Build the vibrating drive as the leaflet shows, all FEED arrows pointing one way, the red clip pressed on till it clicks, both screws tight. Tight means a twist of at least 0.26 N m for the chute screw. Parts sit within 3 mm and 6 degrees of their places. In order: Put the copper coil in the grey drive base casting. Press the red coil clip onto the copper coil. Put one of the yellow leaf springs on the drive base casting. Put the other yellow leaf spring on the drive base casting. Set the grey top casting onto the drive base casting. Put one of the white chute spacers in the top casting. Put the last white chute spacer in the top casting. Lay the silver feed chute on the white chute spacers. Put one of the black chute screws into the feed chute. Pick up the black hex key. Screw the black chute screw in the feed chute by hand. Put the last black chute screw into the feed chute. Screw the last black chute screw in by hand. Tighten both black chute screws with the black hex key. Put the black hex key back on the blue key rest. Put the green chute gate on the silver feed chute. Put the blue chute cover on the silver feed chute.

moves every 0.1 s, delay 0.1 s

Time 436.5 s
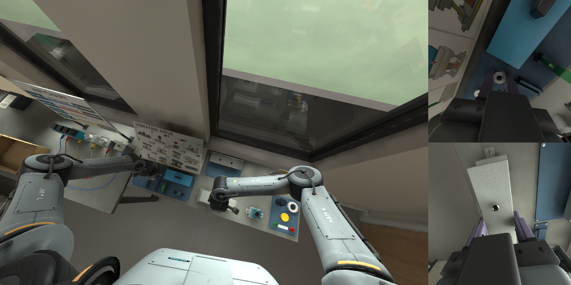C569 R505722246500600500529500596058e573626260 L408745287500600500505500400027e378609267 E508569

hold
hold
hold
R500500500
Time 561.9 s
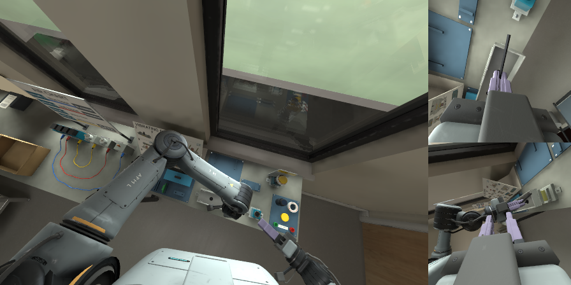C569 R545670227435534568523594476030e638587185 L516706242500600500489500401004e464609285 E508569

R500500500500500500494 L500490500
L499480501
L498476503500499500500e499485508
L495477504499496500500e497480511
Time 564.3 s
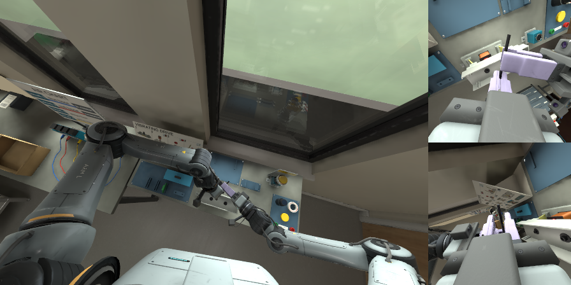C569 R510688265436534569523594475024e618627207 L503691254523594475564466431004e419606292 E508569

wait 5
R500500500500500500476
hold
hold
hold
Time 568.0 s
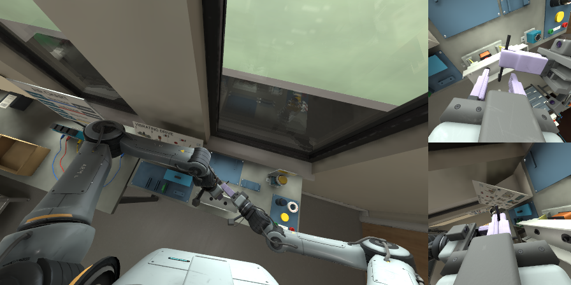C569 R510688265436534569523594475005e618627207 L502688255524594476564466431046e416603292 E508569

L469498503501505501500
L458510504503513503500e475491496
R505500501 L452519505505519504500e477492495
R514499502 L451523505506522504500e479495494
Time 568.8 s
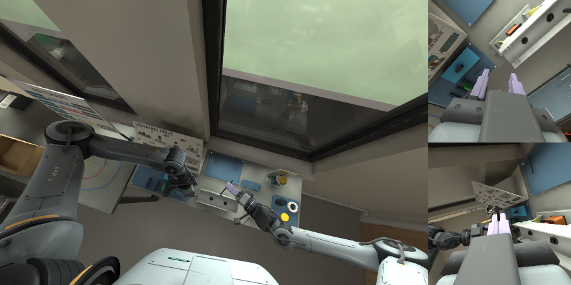C569 R516689265431539561536591482005e625618210 L465700260506598482528481406046e395598286 E508569

R510511497503478483500 L454525505506518502500
R512512498503478483500 L454526506507519501500
R513512499504478482500 L455526506508522500500
R514513499504478482500 L456527506508524499500e467502471
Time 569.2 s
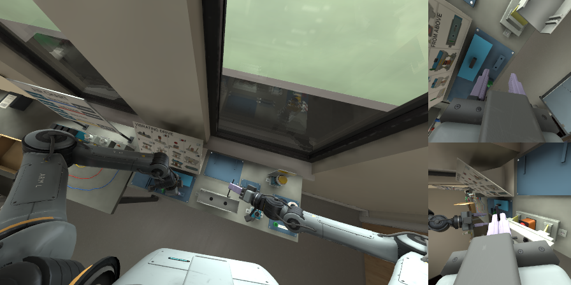C569 R521694264427555540561579503005e629609216 L445711262500600491500491400046e382598278 E508569

R515514499503478483500 L457528505507521499500e466505464
R516516499503478483500 L457529504505514500500e473504469
R517516500504478483500e496490524 L465528505503508500500
R519516501504478482500 L477524504
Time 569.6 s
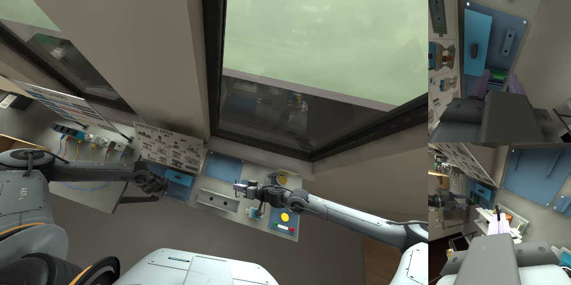C569 R528701264434572520574560530005e628604225 L426724265499600499474499404046e372600266 E508569

R520516501504478482500 L487517502
R519518500504478483500
R517517500504478483500
R517517501504479482500
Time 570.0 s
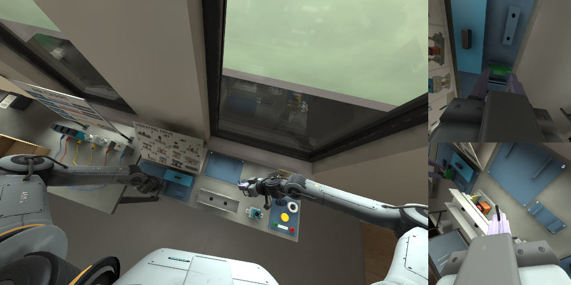C569 R536708264451587505572537559005e625603235 L421730265500600500472500404046e371602265 E508569

R517517501504479482500e483499529
R517517501504479483500 L500500500
R516516502504478483500
R515516501504478482500
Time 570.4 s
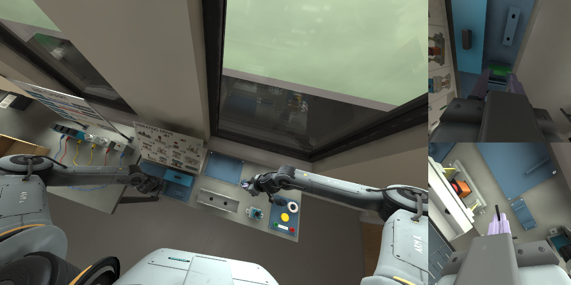C569 R544715265475597499555516582005e617603247 L421730265500600500472500404046e371601265 E508569

R514518502504480483500
R515522503503483486500
R515530502502489491500e481511511
R514540502501495496500
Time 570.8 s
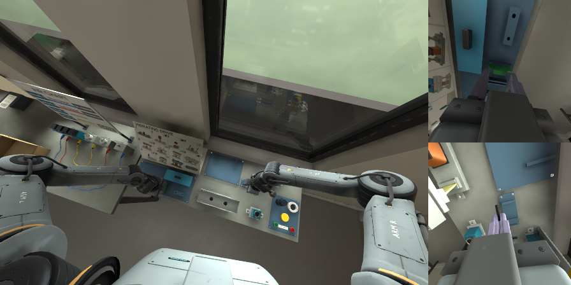C569 R551724266498600499531501595005e607607254 L421730265500600500472500404046e371601265 E508569

R511541502
R506534500
R502522500
R500509500
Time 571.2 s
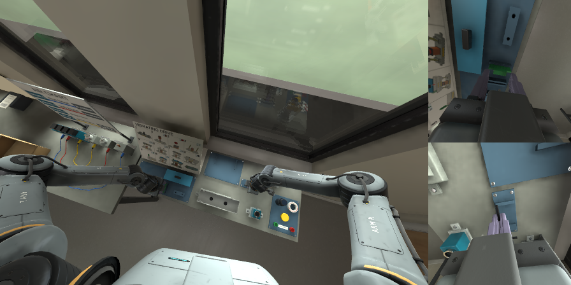C569 R555741266500600500529500596005e603615253 L421730265500600500472500404046e371602265 E508569

hold
R501500500
hold
hold
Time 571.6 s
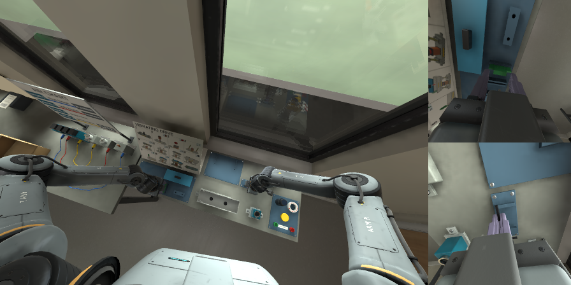C569 R555742266500600500529500596005e603615253 L421730265500600500472500404046e371602265 E508569

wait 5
R500501500
hold
hold
hold
R500504500 L500506499500502499500
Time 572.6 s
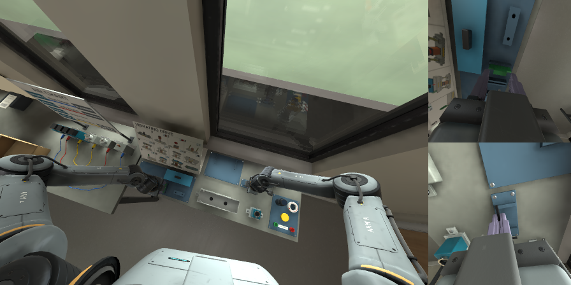C569 R555742266500600500529500596005e602615253 L421730265500600500472500404046e371602265 E508569

R500508501 L500511498500503499500e502508497
R500508500 L500514498500502500500e502512495
R500506501 L500513499e503511496
R500503500 L500508500
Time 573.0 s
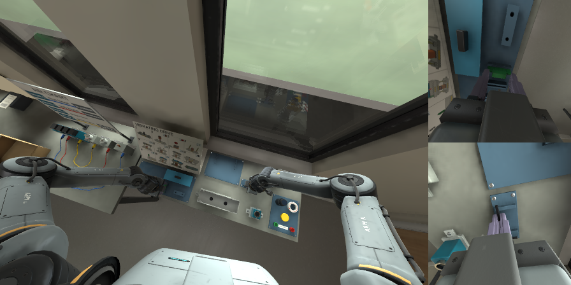C569 R555745266500600500529500596005e601617253 L421735265500600500469500405046e372606263 E508569

hold
hold
hold
R500501500500500499500
hold
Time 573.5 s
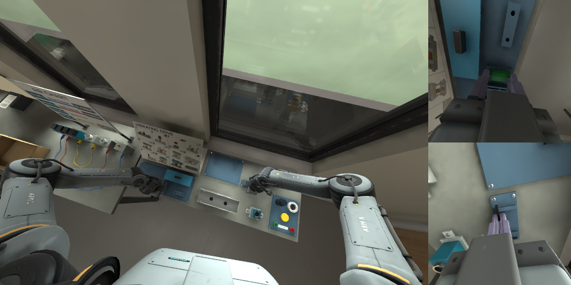C569 R555746266500600500529500596005e600617253 L421736265500600500469500405046e373606263 E508569

hold
hold
R500501500500500500513 L500500500500500500460
L500500500500500500460
L500500500500500500460
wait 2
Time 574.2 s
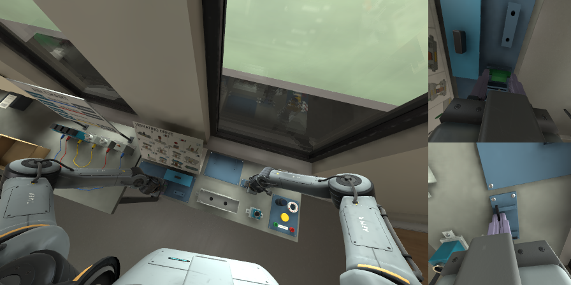C569 R555746266500600500529500596006e600617253 L421736265500600500469500405037e373606263 E508569

L500500500500500500468
hold
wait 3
R500499500
R500491500
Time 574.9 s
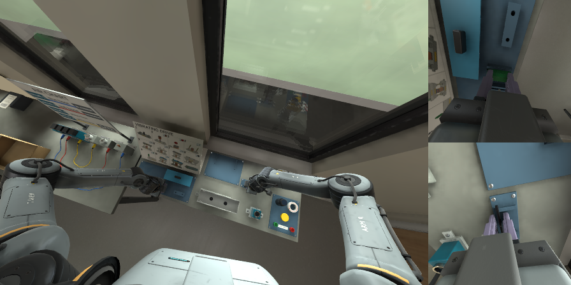C569 R555746266500600500529500596018e600617253 L421736265500600500469500405031e373606263 E508569

R500482500e508488503
R500472500e512482504
R500464500e516478502
R501459500e517476501
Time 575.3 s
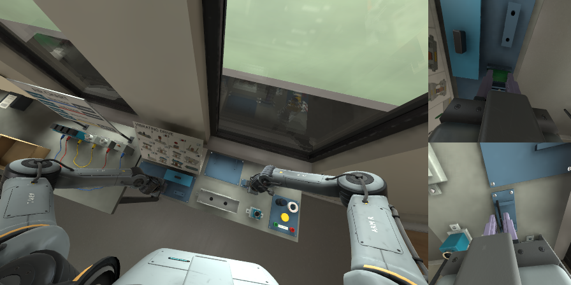C569 R555734266500600500529500596018e606610254 L421736265500600500470500405031e373606263 E508569

R501459501e516476501
R500466501
R500476500
R500488499
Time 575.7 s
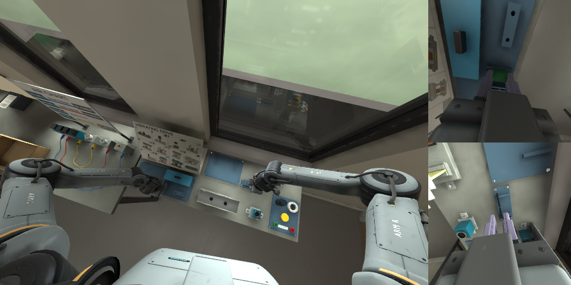C569 R555719266500600500529500596018e611602254 L421736265500600500469500405031e373606263 E508569

R500496500
hold
hold
R500500500500500500540 L500491500
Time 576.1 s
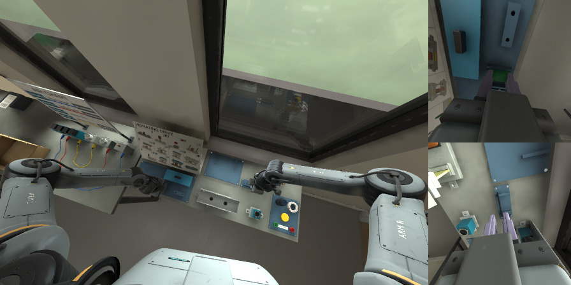C569 R555718266500600500529500596018e612601254 L421736265500600500469500405031e373606263 E508569

R500500500500500500540 L501481500
R499501500500500500540 L509474498
R500501500500500500540 L520471495
R501500500500500500540 L530470494501500501500
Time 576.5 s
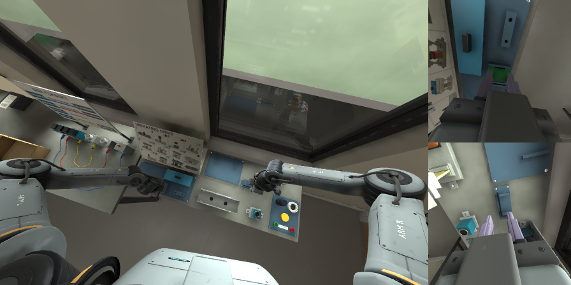C569 R555718266500600500529500596047e612601254 L425725264500600500470500405031e370602263 E508569

R501499500500500500540 L536470493501500502500e516502518
R500499500500500500536 L540471493501499502500e524506524
L541473493502499503500e531511527
L541474492502499503500e539514529
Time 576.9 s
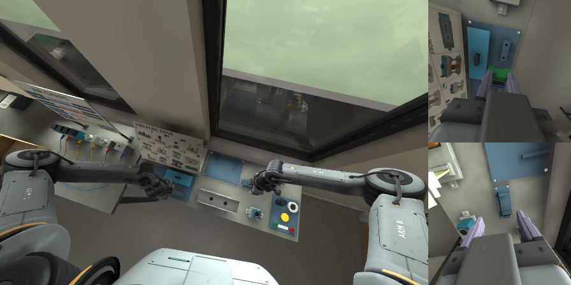C569 R555718266500600500529500596087e612601254 L442712261497600503470502404031e379604272 E508569

L542474492502499502500e547514530
L542475492502499503500e557512533
L543476491e571501537
L544476491501499503500e583487540
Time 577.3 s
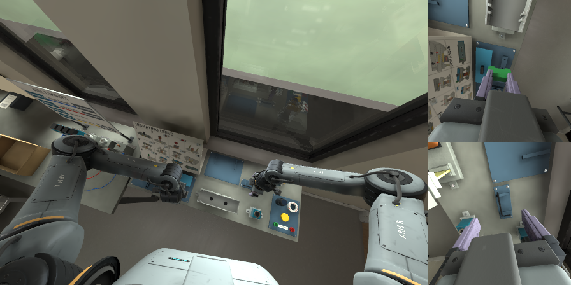C569 R555718266500600500529500596094e612601254 L461701257495600506471504404031e403608286 E508569

L543477492502499504500e589477535
R500500500 L542480492502499503500e587469524
L540485492501499502500e578466513
L528496494e553477503
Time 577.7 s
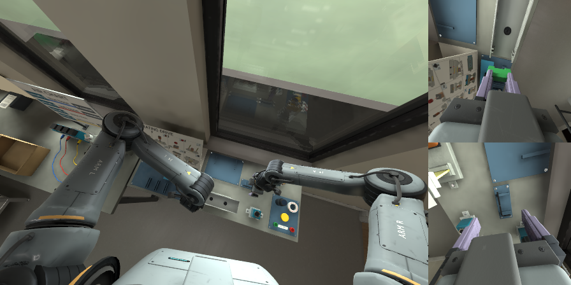C569 R555718266500600500529500596094e612601254 L479692253491599509473506404031e441595297 E508569

L516506496e530488499
L506507498e512496499
hold
hold
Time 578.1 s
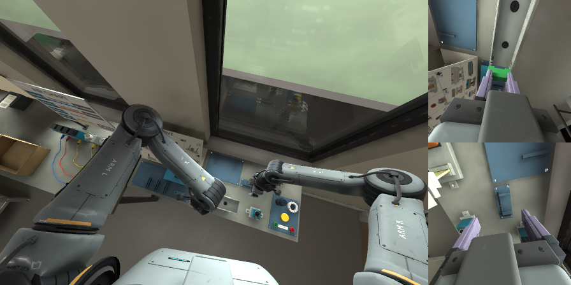C569 R555718266500600500529500596094e612601254 L483694252490599508473506404031e448592296 E508569

hold
hold
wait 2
L501504500500500501500
L501507499
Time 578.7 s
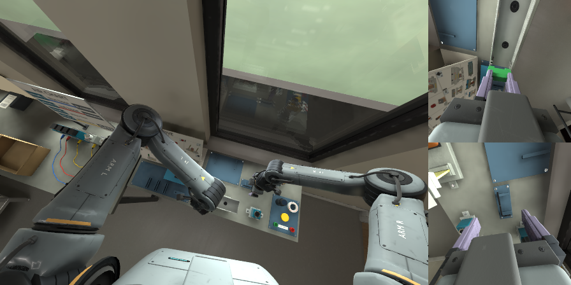C569 R555718266500600500529500596094e612601253 L483695252490599508473505404031e449593296 E508569

L501507499
L501505500
L501503500
L501502499
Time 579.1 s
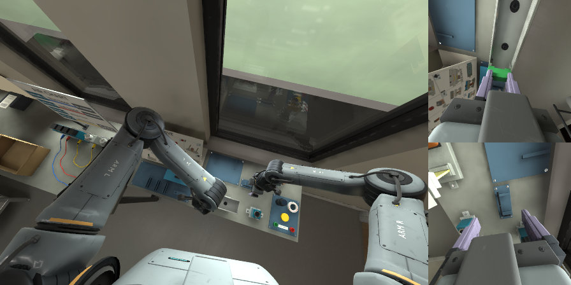C569 R555718266500600500529500596094e612601253 L484697252489599508473505404031e449595296 E508569

L501501498
L501501497
hold
L501500499499499500500
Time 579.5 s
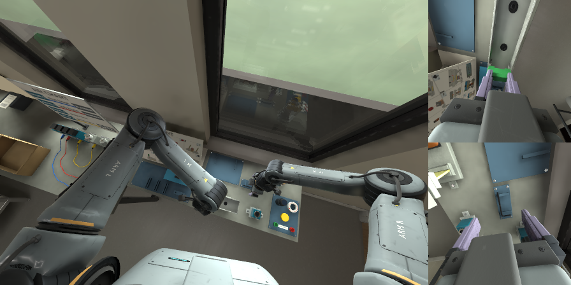C569 R555718266500600500529500596094e612601254 L484697251489599509472505404031e450595295 E508569

L501501499498499501500
L501501499497500501500
L501501500496501499500
L501501500496501498500
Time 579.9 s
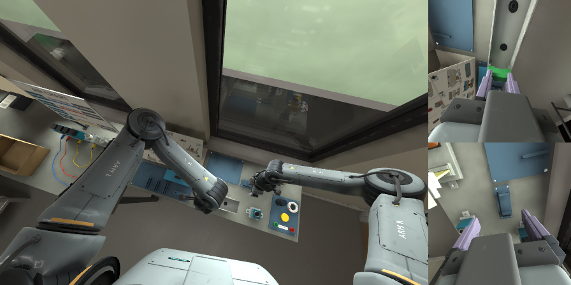C569 R555718266500600500529500596094e612601253 L484697251488599505472502404031e449595296 E508569

L500501499497502497500
L500502499498502496500
L499502499498501496500
L499502500498500496500
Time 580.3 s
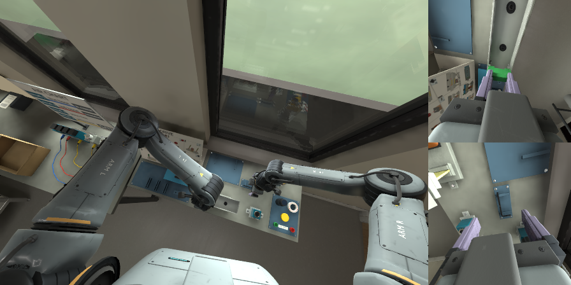C569 R555718266500600500529500596094e612601253 L484698252493600503470500404031e443595296 E508569

L499502500499500497500
L499502500499500497500
L499502500499500497500
L499501500499500497500
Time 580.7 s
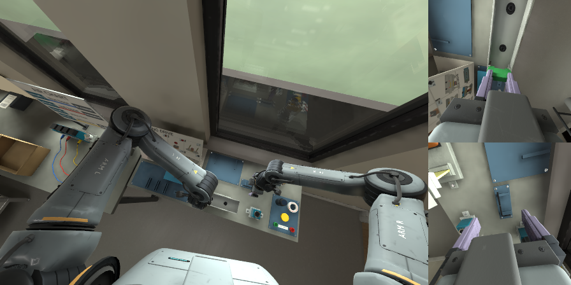C569 R555718266500600500529500596094e612601253 L483699252498600501471501404031e438595297 E508569

L500501500499500498500
hold
hold
hold
L500504500
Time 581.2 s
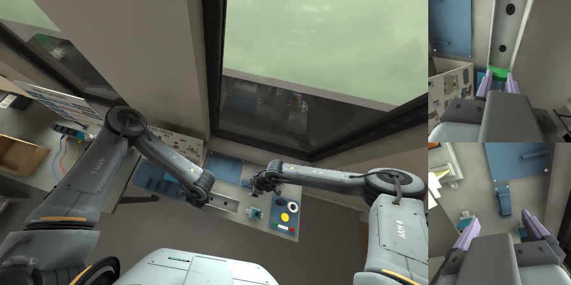C569 R555718266500600500529500596094e612601253 L483699252499600501471500404031e436595297 E508569

L500509500
L500509500
L500508500
L500506500
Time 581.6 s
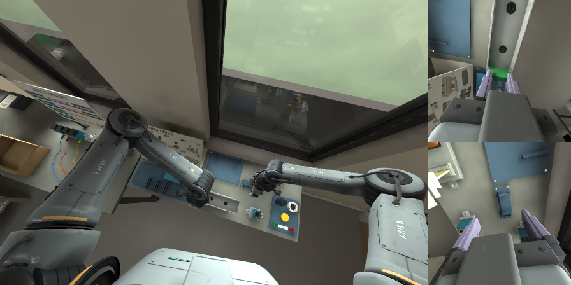C569 R555718266500600500529500596094e612601254 L483702252499600500471500404031e436598296 E508569

L500504500
L501502500
L501501500
hold
